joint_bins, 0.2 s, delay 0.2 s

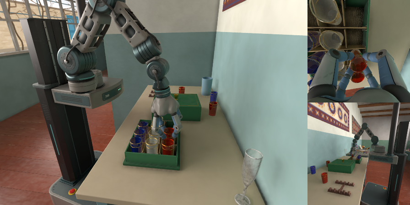R joints 57 -60 32 118 -1 21 36, 538 -111 98, 16 3 -99, 84 -53 12, 41, tips 0 -31 156, 28 0 157, 0 29 157, -32 0 157. Torso joints 565. Base. Camera 708 -690 481, -35 85 -39, 93 37 -2

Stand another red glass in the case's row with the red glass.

128 128 130 128 128 127 128 42 128 122 130 135 128 131 128 137 132 119 128 132 128 128 128 128
